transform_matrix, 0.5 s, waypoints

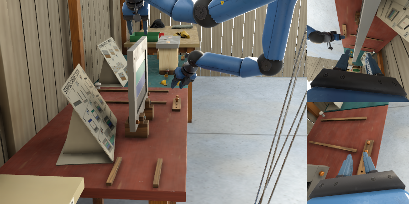R 463 -521 115, 39 -60 -70, -90 -40 -16, 34. L 612 -263 407, 0 -58 -82, 100 -1 1, 48. Base. Camera 431 1147 555, 8 -95 -30, -100 -8 -1
right matrix: 0.183 -0.904 0.386 0.463 -0.692 -0.397 -0.603 -0.521 0.698 -0.157 -0.698 0.115; gripper: 0.034
left matrix: 0.009 1.000 0.003 0.612 0.817 -0.006 -0.577 -0.263 -0.577 0.007 -0.817 0.407; gripper: 0.048
base: 0.000 0.000 0.000

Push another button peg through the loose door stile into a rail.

right matrix: 0.372 -0.873 0.315 0.460 -0.670 -0.487 -0.559 -0.567 0.642 -0.003 -0.767 0.076
left matrix: 0.009 1.000 0.002 0.612 0.817 -0.006 -0.577 -0.263 -0.576 0.006 -0.817 0.407
